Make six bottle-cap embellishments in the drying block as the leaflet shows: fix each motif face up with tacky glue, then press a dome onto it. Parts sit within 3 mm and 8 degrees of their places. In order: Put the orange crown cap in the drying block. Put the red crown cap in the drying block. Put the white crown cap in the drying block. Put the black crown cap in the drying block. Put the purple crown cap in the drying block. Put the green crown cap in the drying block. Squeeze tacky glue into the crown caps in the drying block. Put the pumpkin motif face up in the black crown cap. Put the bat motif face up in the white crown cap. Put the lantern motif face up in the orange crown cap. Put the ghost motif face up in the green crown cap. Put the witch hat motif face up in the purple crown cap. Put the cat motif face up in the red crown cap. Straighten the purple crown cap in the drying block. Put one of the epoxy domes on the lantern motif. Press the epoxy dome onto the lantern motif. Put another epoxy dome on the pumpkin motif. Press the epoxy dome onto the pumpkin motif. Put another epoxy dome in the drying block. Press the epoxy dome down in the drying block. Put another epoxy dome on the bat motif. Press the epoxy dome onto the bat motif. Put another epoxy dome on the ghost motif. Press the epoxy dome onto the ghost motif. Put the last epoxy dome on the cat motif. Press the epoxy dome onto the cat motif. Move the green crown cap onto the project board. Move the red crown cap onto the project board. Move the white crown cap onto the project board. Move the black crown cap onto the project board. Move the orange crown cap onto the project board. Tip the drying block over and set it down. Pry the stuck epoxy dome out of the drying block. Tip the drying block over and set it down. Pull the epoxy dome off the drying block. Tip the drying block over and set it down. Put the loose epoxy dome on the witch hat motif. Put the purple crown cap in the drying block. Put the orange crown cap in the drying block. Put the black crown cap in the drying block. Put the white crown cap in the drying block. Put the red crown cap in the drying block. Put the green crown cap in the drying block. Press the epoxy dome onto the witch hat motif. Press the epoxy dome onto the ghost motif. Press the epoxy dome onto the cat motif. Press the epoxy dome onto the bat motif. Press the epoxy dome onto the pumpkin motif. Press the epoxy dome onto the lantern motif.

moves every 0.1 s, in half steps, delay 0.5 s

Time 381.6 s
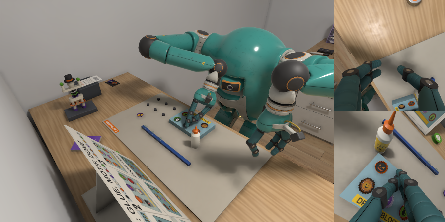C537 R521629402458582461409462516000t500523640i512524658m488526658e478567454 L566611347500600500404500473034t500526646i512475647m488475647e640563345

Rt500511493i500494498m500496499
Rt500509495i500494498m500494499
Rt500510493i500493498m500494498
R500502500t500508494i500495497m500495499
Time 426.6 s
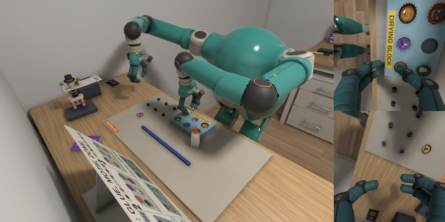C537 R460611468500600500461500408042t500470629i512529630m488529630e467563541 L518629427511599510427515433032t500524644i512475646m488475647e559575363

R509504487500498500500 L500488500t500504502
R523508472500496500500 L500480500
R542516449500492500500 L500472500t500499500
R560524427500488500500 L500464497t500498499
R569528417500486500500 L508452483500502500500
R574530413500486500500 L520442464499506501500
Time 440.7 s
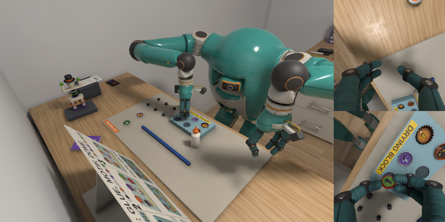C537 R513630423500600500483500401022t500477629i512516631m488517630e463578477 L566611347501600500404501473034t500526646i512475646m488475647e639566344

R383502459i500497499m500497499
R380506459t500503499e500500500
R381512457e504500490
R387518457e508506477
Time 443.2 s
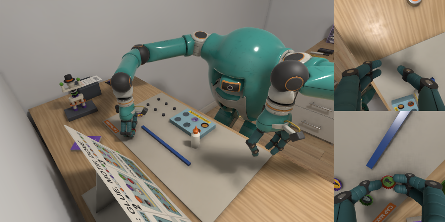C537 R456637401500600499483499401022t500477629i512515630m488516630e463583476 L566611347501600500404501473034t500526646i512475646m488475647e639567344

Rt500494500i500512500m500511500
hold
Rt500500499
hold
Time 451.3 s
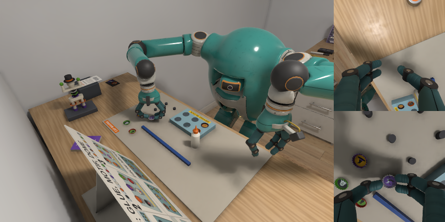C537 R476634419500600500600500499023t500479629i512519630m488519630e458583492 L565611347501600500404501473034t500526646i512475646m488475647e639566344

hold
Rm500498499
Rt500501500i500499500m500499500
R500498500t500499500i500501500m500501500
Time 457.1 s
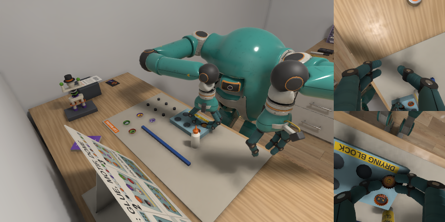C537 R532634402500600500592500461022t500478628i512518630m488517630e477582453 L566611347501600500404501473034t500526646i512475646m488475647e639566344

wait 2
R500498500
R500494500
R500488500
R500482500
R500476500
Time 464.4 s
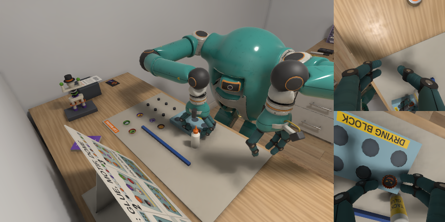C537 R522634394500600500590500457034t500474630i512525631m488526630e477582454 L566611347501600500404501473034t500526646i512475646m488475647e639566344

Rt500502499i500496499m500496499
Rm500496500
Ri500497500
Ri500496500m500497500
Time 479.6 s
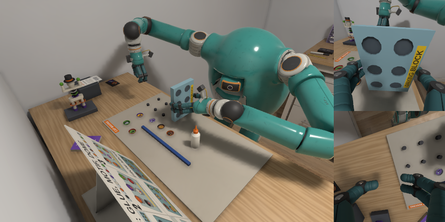C537 R459611467500600499546499411041t500470629i512529631m488529631e466565541 L511614420437533571575499566106t500563646i512440647m488440647e611598340

L500504500458500463500e415434530
L503508494459500465500t500471502i500523501
L505510491459500465500e424444541
Re501498499 L511512488459500465500e432448546
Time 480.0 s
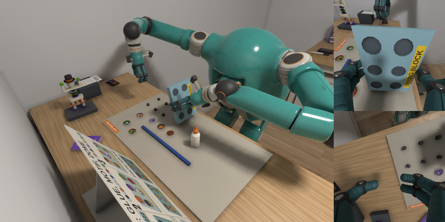C537 R459611467500600499546499411041t500470629i512529631m488529631e466565541 L511614420449564558575499567106t500563646i512440647m488440647e598583341

L514514485461502466500e435460546
L512514484464502469500e443464543
L515520484465500470500e448474544
L515518484468500473500e452482543
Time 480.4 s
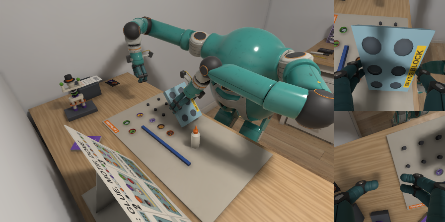C537 R459611467500600499546499411041t500470629i512529631m488529631e466565541 L512617419471590534574499567106t500563646i512440647m488440647e580570348

L515520484469500474500e456490541
L512522487472500477500e460498537
L510520490478502482500e468502531
L505520491484502485500e475506523
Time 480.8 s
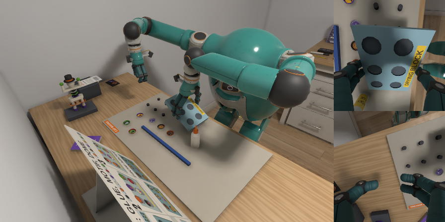C537 R459611467500600500546499411041t500470629i512529631m488529631e466565541 L515622415496600506574499567106t500563646i512440647m488440647e567563358

L501518493488500489500e481502520
L500514497
L497508500
L500504500
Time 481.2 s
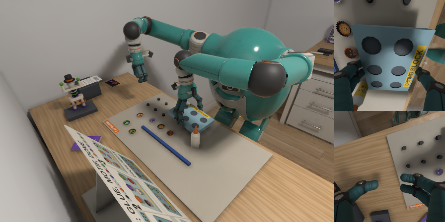C537 R459611467500600499546499411041t500470629i512529631m488529631e466565541 L518628412514598484574500567106t500563646i512440647m488440647e558563365

L500500500
hold
hold
hold
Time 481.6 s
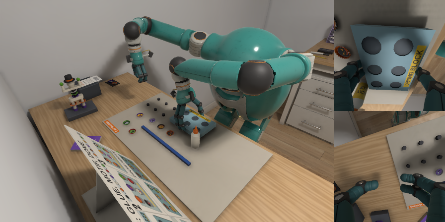C537 R459611467500600499546499411041t500470629i512529631m488529631e466564541 L519632410521595477574500567106t500563646i512440647m488440647e556564368

L500496503
L500498503
hold
hold
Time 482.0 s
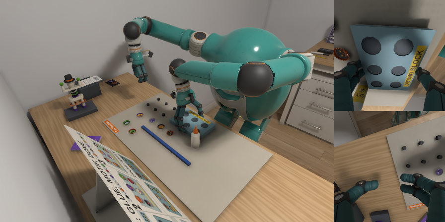C537 R459611467500600499546499411041t500470629i512529631m488529631e466565541 L519634410520595477574500567106t500563646i512440647m488440647e556565368

L500498500
L500500500
hold
hold
L500494500500500500500
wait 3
L500500500t500482502i500514501m500514501
Lt500497500i500502500m500502500
Lt500501500i500499500m500499500
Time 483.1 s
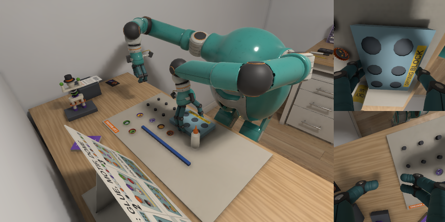C537 R459611467500600499546499411041t500470629i512529631m488529631e466565541 L519634410520595477574500567106t500563646i512440647m488440647e556564368

Lt500502500i500498500m500498500
Lt500503500i500497500m500497500
Lt500505500i500493500m500494500
Lt500507500i500492500m500492500
Lt500505500
Lt500502500
hold
Lt500499500
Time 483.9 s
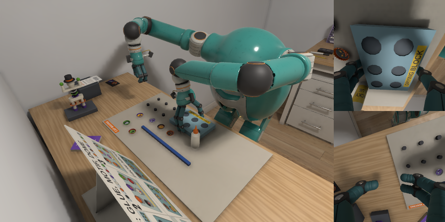C537 R459611467500600499546499411041t500470629i512529631m488529631e466565541 L519634410520595477574500567113t500567646i512437646m488437647e556565368

hold
L499498501
L497494503
L496486504500500497500
L495474506
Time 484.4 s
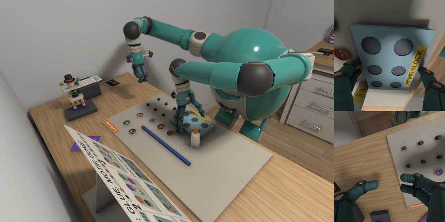C537 R459611467500600499546499411041t500470629i512529631m488529631e466565541 L519634410520595477574500567126t500572646i512429646m488429647e556565368

L492466509500500500500
L492464509
L493470507
L496484504
hold
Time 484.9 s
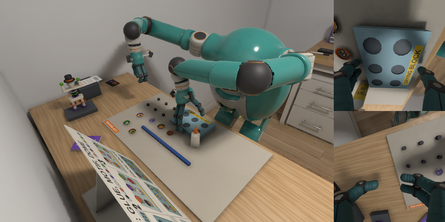C537 R459611467500600499546499411041t500470629i512529631m488529631e466565541 L518631411521595477574499567126t500572646i512429646m488429647e555563369

hold
hold
hold
hold
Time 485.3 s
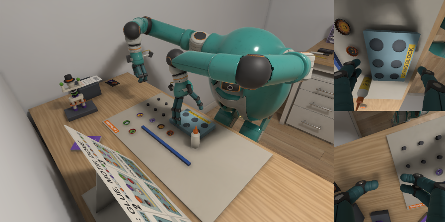C537 R459611467500600499546499411041t500470629i512529631m488529631e466565541 L517625413521595477574500567126t500572646i512429646m488429647e555560371

L500500497
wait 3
L493498493506502503500t500494500i500507500m500507500
L487496485511502502500t500488500i500513500m500512500
L484496476517502502500i500512500m500511500
L479494472521504504500t500491500i500512500m500511500
L475492468526504505500t500494500i500512500m500511500
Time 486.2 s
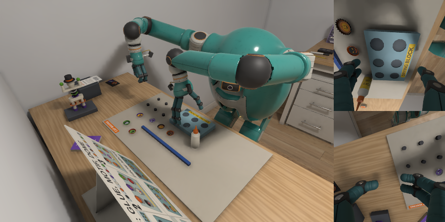C537 R459611467500600499546499411041t500470629i512529631m488529631e466565541 L516625412521595477574500567126t500572646i512429646m488429647e555560371

L475494465526504505500t500495500i500512500m500511500
L478496468523504505500t500495499i500512500m500511500
L479494475520504505500t500493499i500512500m500511500
L485496481516502504500t500492500i500512500m500511500
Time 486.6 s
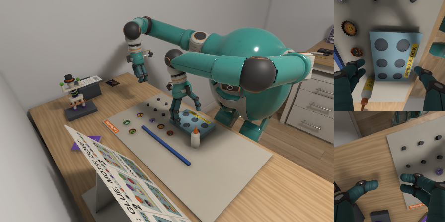C537 R459611467500600499546499411041t500470629i512529631m488529631e466565541 L514624409519597485575495566105t500562646i512440647m488440647e557562367

L490498488509502503500t500491500i500512500m500512500
L496498493504500501500t500491500i500510500m500512500
L499498499t500491500i500505500m500505500
Lt500491500i500504500m500505500
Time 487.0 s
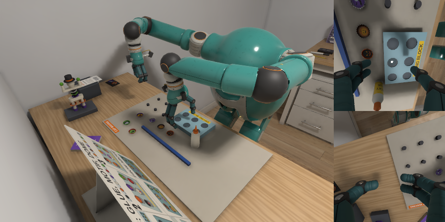C537 R459611467500600499546499411041t500470629i512529631m488529631e466565541 L509623403516599502578486561085t500555646i512454647m488452647e563566361

Lt500488500i500502500m500503500
Lt500497499i500504499m500504499
Lt500498500i500501500m500502500
Lt500497499i500502499m500503499
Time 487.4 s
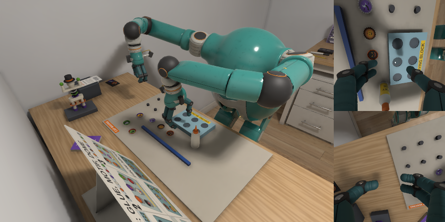C537 R459611467500600499546499411041t500470629i512529631m488529631e466565541 L506622400514598511579482559059t500544646i512469647m488467647e565568358

Lt500488498i500507499m500508498
Lt500499500i500499500m500501500
Lt500495500i500503500m500503500
Lt500502501i500496501m500496501
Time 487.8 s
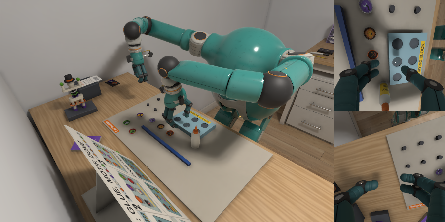C537 R459611467500600499546499411041t500470629i512529631m488529631e466565541 L506622400514598511579483559046t500534645i512472646m488471647e564568358

hold
hold
hold
L500514500m500499500
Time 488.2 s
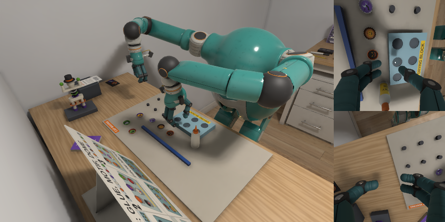C537 R459611467500600499546499411041t500470629i512529631m488529631e466565541 L506622400514598510579483559037t500529645i512474646m488475646e564568359

L500526500
L500528500
L500520500e501504499
L500510500
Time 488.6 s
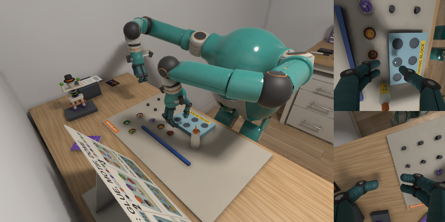C537 R459611467500600499546499411041t500470629i512529631m488529631e466565541 L506622400514598510579483559041t500529645i512472647m488472646e564568359

hold
hold
L503508497500486500500
L503514494501470499500
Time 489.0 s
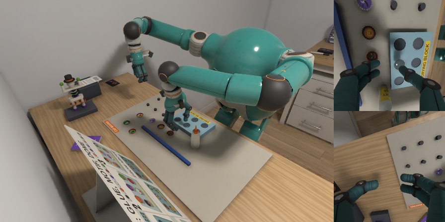C537 R459611467500600499546499411041t500470629i512529631m488529631e466564541 L506627400514598510578483559041t500530645i512472647m488472646e564570358

L503516491503466497500
L503514494501470499500
L503510497500482500500
hold
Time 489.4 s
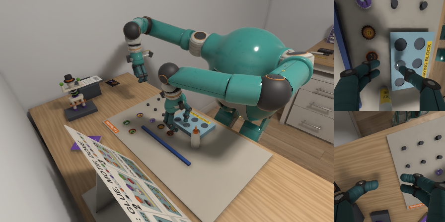C537 R459611467500600499546499411041t500470629i512529631m488529631e466564541 L506628400513598511576483563041t500530645i512472647m488471646e565570358

L500502500500498500500
hold
hold
hold
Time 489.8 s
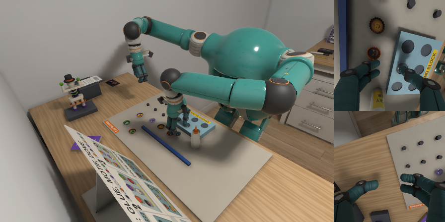C537 R459611467500600499546499411041t500470629i512529631m488529631e466564541 L507631398512598515561481577041t500530645i512472647m488471646e567572356

L500502500
L500504500
L500504500
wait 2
L500504500t500501501
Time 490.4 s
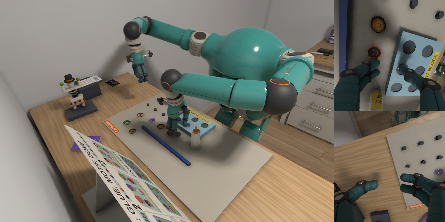C537 R459611467500600499546499411041t500470629i512529631m488529631e466564541 L507631398512598515560481577041t500530645i512472647m488471646e567572356

hold
hold
L503506500
L504506501
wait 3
L506506500t500502500
L507506498
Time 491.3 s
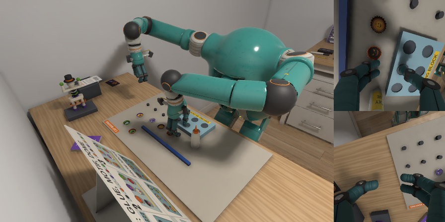C537 R459611467500600499546499411041t500470629i512529631m488529631e466564541 L507631398512598515560481577041t500529645i512472647m488471646e567572356

Lt500503500
Lt500502501
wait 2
L504504501
L507506501
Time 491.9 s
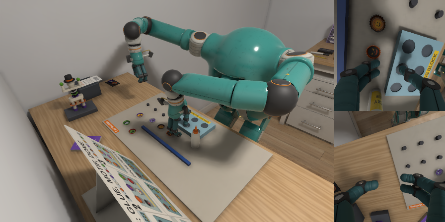C537 R459611468500600499546499411041t500470629i512529631m488529631e466564541 L508632398512598515560481577042t500530645i512472647m488471646e568572355

hold
hold
Lt500499500
hold
L501504499
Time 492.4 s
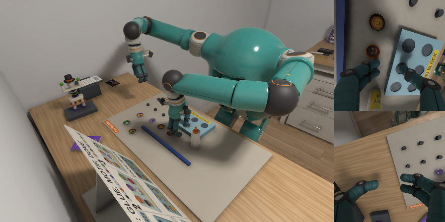C537 R459611467500600499546499411041t500470629i512529631m488529631e466564541 L508632399512598515560481577043t500531646i512472647m488471646e568572355

L501498499
L501492499
L500478500
L500468500
L500466500
L500472500
L500484500
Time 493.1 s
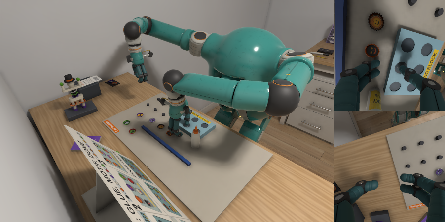C537 R459611467500600499546499411041t500470629i512529631m488529631e466564541 L509631398512598515560481577042t500531646i512472647m488471646e568572355

L500494500
hold
hold
Lt500512500i500509500m500509500
